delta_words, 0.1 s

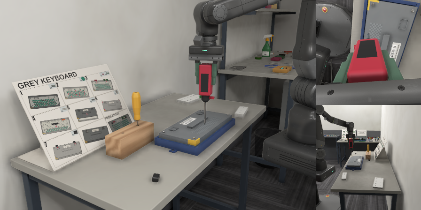R 161 213 1003, 0 100 0, -93 0 36, 42. Base. Camera 448, -1 28 96, 100 2 0

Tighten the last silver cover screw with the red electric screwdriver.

R left 28 down 3 near 41 tipaway 0 close 14 B500500500
